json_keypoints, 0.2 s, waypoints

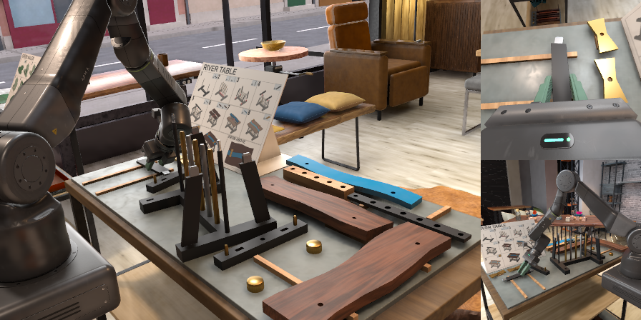R 521 405 36, -1 71 -70, 100 1 0, 33. Base. Camera -71 -845 532, 55 76 -35, 79 -61 -8
{"arm": {"points": [522.4, 319.9, 120.6, 495.1, 404.8, 36.1, 547.8, 405.3, 36.0]}, "base": [0.0, 0.0, 0.000]}

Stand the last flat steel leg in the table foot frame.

{"arm": {"points": [522.1, 319.2, 139.7, 511.0, 403.1, 54.1, 531.0, 403.3, 54.0]}, "base": [0.0, 0.2, 0.000]}
